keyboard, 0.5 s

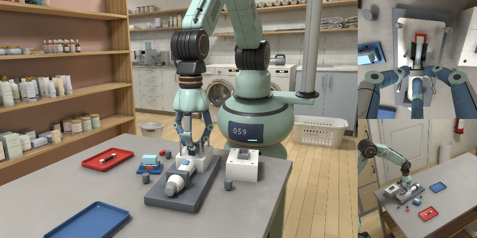R 27 249 685, 0 100 -1, 71 0 -71, 18, tips 0 -22 146, 18 10 146, -7 4 142. Base. Camera 1145, -1 26 97, 100 3 0

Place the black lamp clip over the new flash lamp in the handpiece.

> f7 i1 e3 x15 index -1 0 -1
